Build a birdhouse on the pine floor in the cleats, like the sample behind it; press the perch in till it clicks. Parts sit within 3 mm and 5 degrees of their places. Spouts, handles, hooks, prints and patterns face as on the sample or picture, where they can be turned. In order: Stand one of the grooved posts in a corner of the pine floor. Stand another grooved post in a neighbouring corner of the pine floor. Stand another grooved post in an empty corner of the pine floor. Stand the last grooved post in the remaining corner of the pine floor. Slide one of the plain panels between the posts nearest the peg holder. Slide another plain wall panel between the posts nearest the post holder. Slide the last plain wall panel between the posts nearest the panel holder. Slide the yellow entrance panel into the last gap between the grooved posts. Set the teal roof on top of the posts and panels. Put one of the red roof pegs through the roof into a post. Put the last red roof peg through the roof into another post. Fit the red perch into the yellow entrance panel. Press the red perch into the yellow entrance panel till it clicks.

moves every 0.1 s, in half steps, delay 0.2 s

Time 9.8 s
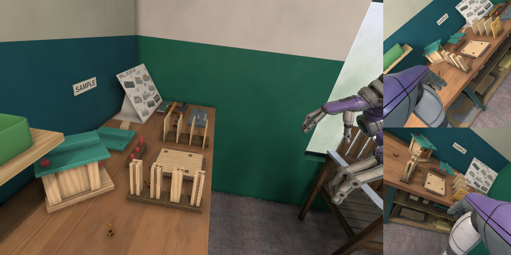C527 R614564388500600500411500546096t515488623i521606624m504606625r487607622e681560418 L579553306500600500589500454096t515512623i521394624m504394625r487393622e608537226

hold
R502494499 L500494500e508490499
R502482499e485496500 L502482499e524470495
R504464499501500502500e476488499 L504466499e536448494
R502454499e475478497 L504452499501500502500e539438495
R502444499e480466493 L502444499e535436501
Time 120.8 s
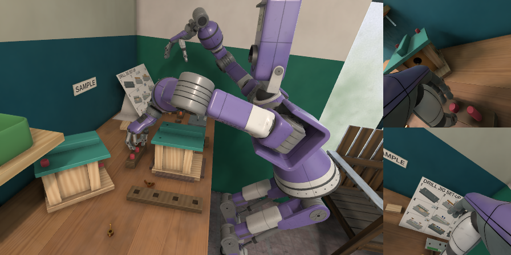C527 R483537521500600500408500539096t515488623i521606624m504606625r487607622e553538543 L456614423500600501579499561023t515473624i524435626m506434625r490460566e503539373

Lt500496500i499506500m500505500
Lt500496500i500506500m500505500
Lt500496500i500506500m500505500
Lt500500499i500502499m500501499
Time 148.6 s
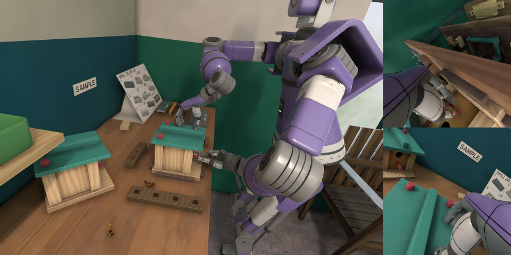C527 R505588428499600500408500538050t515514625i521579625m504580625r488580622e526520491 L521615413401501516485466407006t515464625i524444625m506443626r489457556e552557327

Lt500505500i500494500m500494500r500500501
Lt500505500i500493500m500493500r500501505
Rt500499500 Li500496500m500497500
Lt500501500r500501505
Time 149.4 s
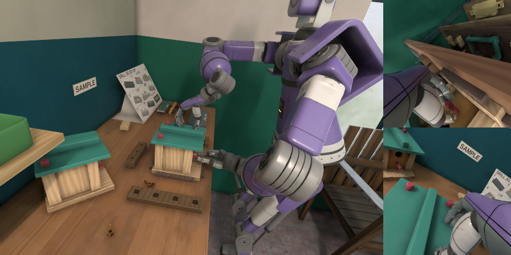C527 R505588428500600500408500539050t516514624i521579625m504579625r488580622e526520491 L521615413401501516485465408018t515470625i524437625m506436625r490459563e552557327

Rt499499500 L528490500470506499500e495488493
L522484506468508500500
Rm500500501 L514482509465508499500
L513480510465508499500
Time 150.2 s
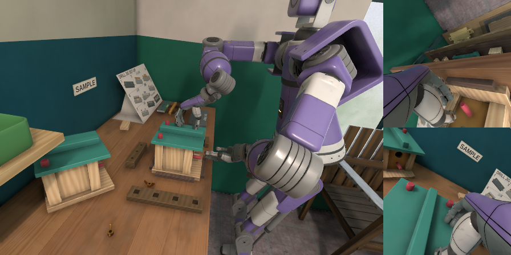C527 R505588428499600500408500539050t515514624i521579625m504579625r488580622e526520491 L529610416403511524476430433018t515470625i524437625m506436625r490460566e549553327

L503496501
hold
hold
Rt499500501
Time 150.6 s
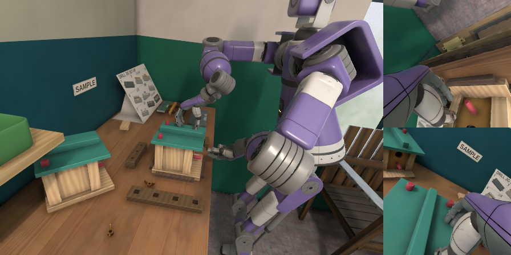C527 R505588428499600500408499539050t515514624i521579625m504579625r488580622e526520491 L530608416404513525474424440018t515470625i524437625m506436625r490460566e547553328

Lt512495499i501490502m500496501r500500501
Lt536480492i502467500m500477505r500502513
Lt549461478i503440488m500447501r497479545
Lt539447463i502434473m499423481r494429550
Rt499499499 Lt508443456i500457476m498441478r493398519
Lt492461467i499480483m498468481r495414487
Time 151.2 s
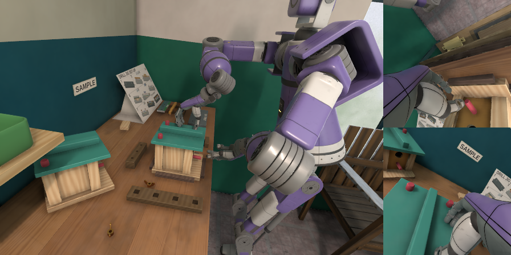C527 R505588428500600500408500539050t515515625i521579625m504579626r488580622e526520491 L530608416404513525474424440034t558445613i527392622m506400631r489455597e547553328

Lt488481485i499495495
Lt494497499i500513509m500505504r499489490
Lt500510511i497564516m500544519r501520514
Lt495521520i495594486m500592500r505575518
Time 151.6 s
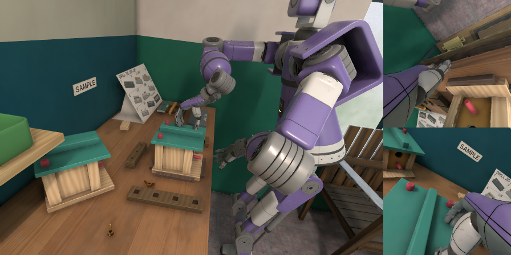C527 R505588428499600500408499539051t515514624i521579625m504579625r488580622e526520491 L530608416404513525474424440026t559398575i526361601m504354609r482357600e547553328

Lt484531523i495579455m501596455r507603481
Lt479527517i497537450m501561438r506580445
Lt484517508m501517454r503535446
Rt499500500 Lt491505501
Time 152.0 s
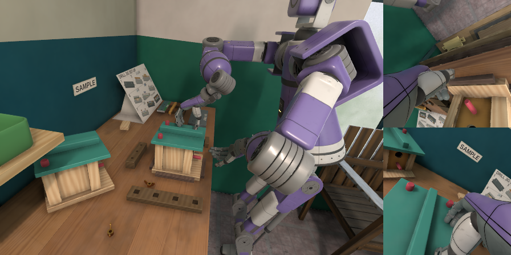C527 R505588428499600500408499539051t515514624i521579625m504579625r488580622e526520491 L530608416404513525474424440000t549421597i521458582m505456594r488448605e547553328

Rt499501501 Lt498504501i500499495m500499495r500500493
L495502498t498503501r500499495
L474514482
R501508502m500501500 L449526464t499501500e498468479
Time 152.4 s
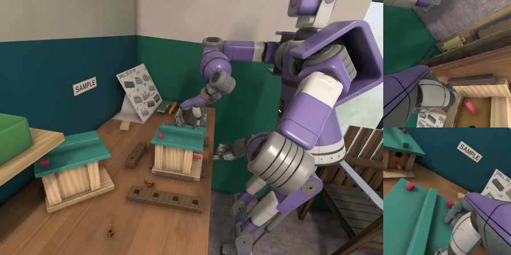C527 R505588428499600500408499539050t515514624i521579625m504579625r488580622e526520491 L530608416404513525474425440000t536433601i520458565m505460564r490463562e547553328

R501510502 L440528462t499500500
R501512502 L445520476
R501514502 L460510492
L473504498
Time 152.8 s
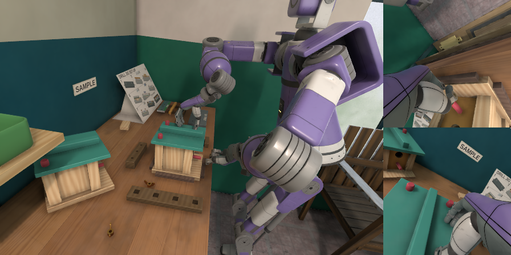C527 R505588428500600499408500539050t515515625i521579625m504580625r488580622e526520491 L520613410404513525474424440000t535435602i520458564m505459564r490462559e547548324

R503516501 L483500500
Rt500500499 L486500501
L488496503
R501516502m500500501 L486492503
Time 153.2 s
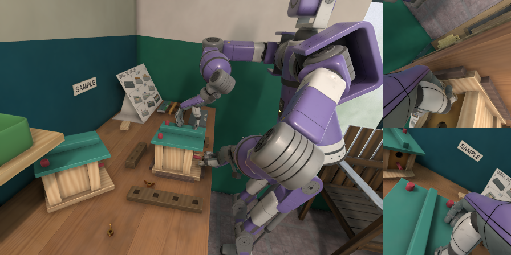C527 R505588428500600499408500539050t515515625i521579625m504580625r488580622e526520491 L515614410404513525474424440000t535435602i520458564m505459564r490462559e546546325

L484492502
L477496503
Rt500500501i500500501 L470496501m500501501
L468496500499496503500
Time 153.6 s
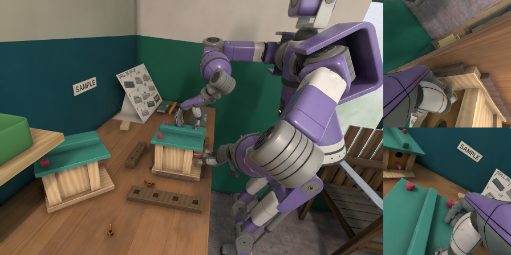C527 R505588428499600499408499539050t515514624i521579625m504580625r488580622e526520491 L514613411404514526473425440000t535435602i520458564m505459563r490462559e545546325

L467496498
Rm500499501
Rm500498501
Rt499498501
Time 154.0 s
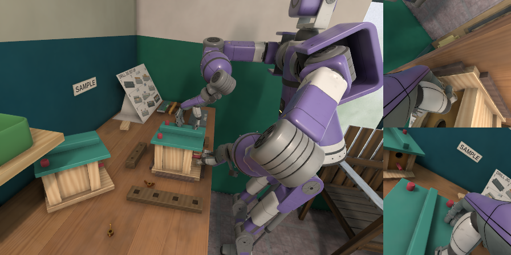C527 R505588428499600499408499539050t515515624i521580626m504580626r488580622e526520491 L514613411405515526472425440000t535435602i520458564m505460564r490462559e545545324

Ri500499499 L471496503m500499500
Rt499498500m500498500 L486498501
L504500500
Rt499498500i500501500 L522500500m500500499
L535500501e507510502
R504506500m501500501 L546494508e504514505
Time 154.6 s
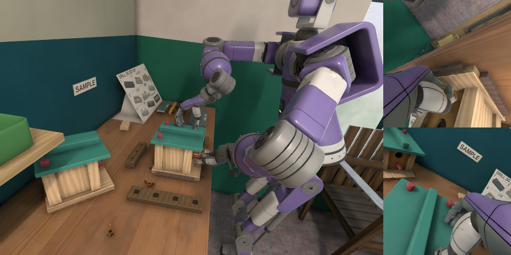C527 R504588428499600499408500539051t515513624i521579625m504578625r488580622e525520491 L514613410404513525474424440000t535435602i520458564m505459564r490462559e546547325

R503492501t500502500i500498500m501497500r500498500 L550486519e502520510
R496472501t500507500i500492500m500492500r500492500 L549484526e500526515
R484450504t500512500i500488500m500488500r500488500 L541482527e497524519
R466456507t500512500i500489500m499488500r500488500 L532486520
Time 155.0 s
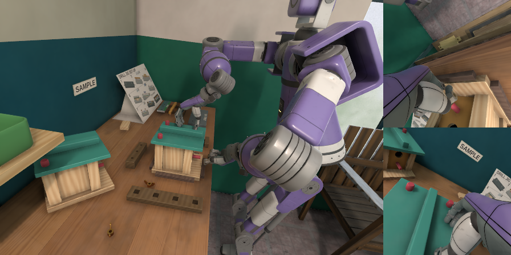C527 R504585428500600500408500539046t515515625i521577625m505575625r488578622e525518491 L525610414404513524475424440000t535435602i520458564m505460563r490462559e547550327

R451472511t500511500i500489500m500488500r500488500 L522492513
R434486513t500511500i500489500r500488500 L511498506
R429492515t500511500i500493500m500495500r500494500
R441496515t500504500i500495500m500496500r500495500
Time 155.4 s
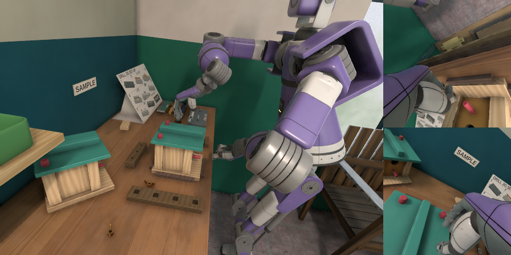C527 R497579430500600500408500538021t515527625i521564625m504562625r488564622e526514494 L530608417404513524475424440000t535435602i520458564m505460563r490462559e547554329

R461498511t500501499i500499500m500499500
R483500505t501513495i500492497m500495498
Rt500502500i500499500m500499500
Rt501507498i500496499m500498499
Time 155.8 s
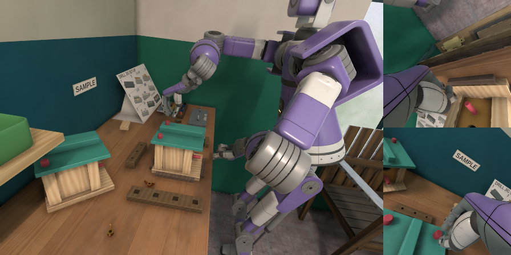C527 R486578432500600500408500539009t515534624i521558625m504558625r488558622e526513495 L530608417404513524475424440000t535435602i520458564m505460563r490462559e547554329

Rt502513495i499493497m500496498
R500502500t500497501i500501501m500501500
Rt500501500i500500501m500500501
Rt500496501i500501500m500502501
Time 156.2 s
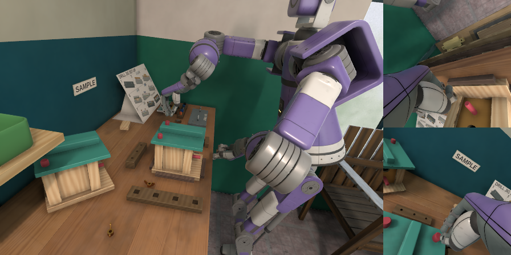C527 R486578432500600500408500539000t516544622i521554624m504554624r488557622e526513495 L530608417404513524475424440000t535435602i520458564m505460563r490462559e547554329

R499502498t500496502i500502501m500501501 L502502499
hold
Ri500502501
Rt500499500
hold
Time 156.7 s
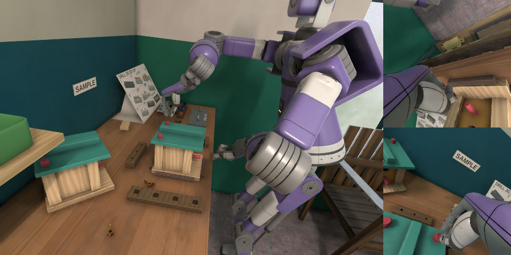C527 R486578432500600500408500539005t515537625i521557626m504556625r488557622e526513495 L530609417404513524475424440000t535435602i520458564m505460563r490462559e547554329

R498506501t500506500i500494500m500495500r500494500
R494518500t500505500
R491526499t500505500i500494499m500495500
R493526498t501509497i500492498m500497499
R497524499t502523490i499485494m500494497
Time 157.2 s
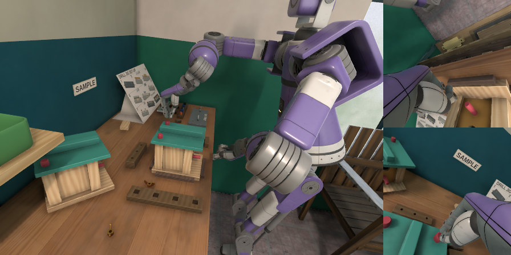C527 R485581432500600500408500539000t515541625i521552626m504552625r487552622e526515494 L530609417404513524475424440000t535435602i520458564m505460563r490462559e547554329

R500520500t502518492i499488495m500496497
R500518500t501508497i499493497m500499499r500498500
R501522502t501505498i499495498r500496500
R501522502m500500501 L498500501
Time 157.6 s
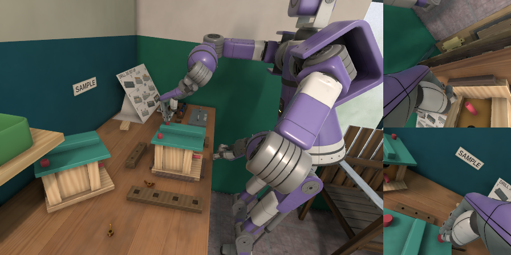C527 R484584432499600500408499538000t514543624i521551626m504549623r487550622e526517493 L531609417404513524475424440000t535435602i520458564m505460563r490462559e547554329

hold
R501518504
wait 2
R501508504
R501496504m500501501
R506476504t501499500i500501500m500507502r499506501
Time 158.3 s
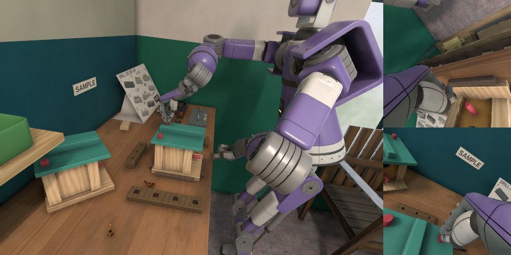C527 R484584432499600500408499538000t514543624i521551626m504549623r488547622e526517493 L531609417404513524475424440000t535435602i520458564m505460563r490462559e547554329

R514456503t501486501i500514501m500512501r499517501
R527442504t501478501i500519500m499523502r500525500
R536446505t500479500i500520499m500518500r500522500
R530458505t500487500m500513500r501511499
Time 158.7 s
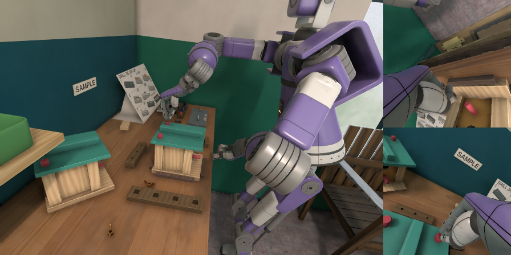C527 R486578432500600500408500539006t515537624i521558626m504557625r487557623e526512495 L530608417404513524475424440000t535435602i520458564m505460563r490462559e547554329

R520476503r501505499
R511490500
hold
hold
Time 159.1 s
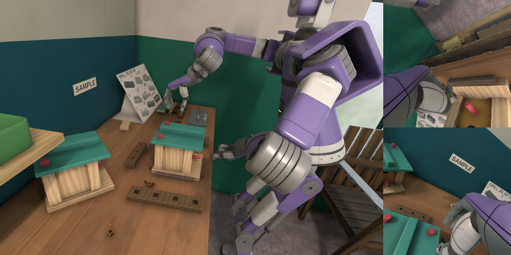C527 R492570433499600500408500538039t515519625i521574625m504574625r488574622e527509497 L530608417404513524475424440000t535435602i520458564m505460563r490462559e547554329

hold
hold
hold
hold
